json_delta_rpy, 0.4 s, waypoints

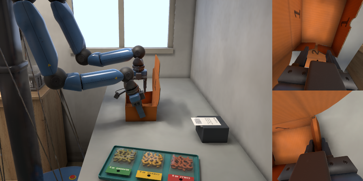R 533 -72 40, 35 5 -94, 2 -100 -4, 28. L 519 138 90, 1 1 -100, -100 0 -1, 61. Base. Camera 493 -1216 568, 1 94 -33, 100 -1 0

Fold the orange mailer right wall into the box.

{"right": {"position": {"x": 2.5, "y": -11.5, "z": -12.9}, "rotation": {"roll": -2.5, "pitch": 0.4, "yaw": 0.1}, "grip": 0.08}, "left": {"position": {"x": 0.3, "y": 0.7, "z": -8.2}, "rotation": {"roll": -0.2, "pitch": 0.5, "yaw": 0.0}, "grip": 0.66}, "base": {"forward": -0.1, "left": 0.3, "turn_left": 0.1}}
